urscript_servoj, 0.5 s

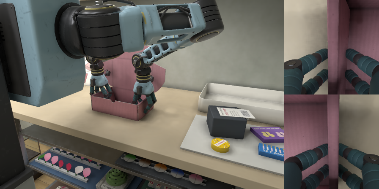R joints 101 42 -124 112 -98 60 -18, 444 -163 882, 11 0 -99, -2 -100 0, 2, tips 19 -7 130, 19 11 131, -19 11 130, -19 -7 130. L joints 104 23 -126 104 -90 56 -13, 448 77 883, 10 0 -99, -2 -100 0, 21, tips 19 27 132, 19 -10 132, -19 -10 132, -19 29 132. Torso joints 725. Base. Camera -280 -493 1223, 85 41 -33, 43 -90 1
servoj([1.7712, 0.7294, -2.1607, 1.9462, -1.7134, 1.0523, -0.3162]) # right
rq_move(249) # right
set_thumb([0.019, -0.007, 0.130]) # right
set_index([0.019, 0.011, 0.131]) # right
set_middle([-0.019, 0.011, 0.130]) # right
set_ring([-0.019, -0.007, 0.130]) # right
servoj([1.8208, 0.3962, -2.2004, 1.8084, -1.5666, 0.9803, -0.2275]) # left
rq_move(207) # left
set_thumb([0.019, 0.027, 0.132]) # left
set_index([0.019, -0.010, 0.132]) # left
set_middle([-0.019, -0.010, 0.132]) # left
set_ring([-0.019, 0.029, 0.132]) # left
set_torso([0.725])
set_base([0.000, 0.000, 0.0000])

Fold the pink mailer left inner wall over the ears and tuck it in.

servoj([1.7645, 0.7290, -2.1630, 1.9382, -1.7121, 1.0473, -0.3222]) # right
rq_move(255) # right
set_thumb([0.019, 0.017, 0.115]) # right
set_index([0.019, -0.026, 0.104]) # right
set_middle([-0.019, -0.024, 0.105]) # right
set_ring([-0.019, 0.025, 0.107]) # right
servoj([1.8041, 0.3873, -2.2069, 1.7923, -1.5732, 0.9733, -0.2290]) # left
rq_move(255) # left
set_thumb([0.019, -0.003, 0.119]) # left
set_index([0.019, 0.028, 0.104]) # left
set_middle([-0.019, 0.027, 0.104]) # left
set_ring([-0.019, -0.014, 0.110]) # left
set_base([0.000, 0.000, -0.0001])
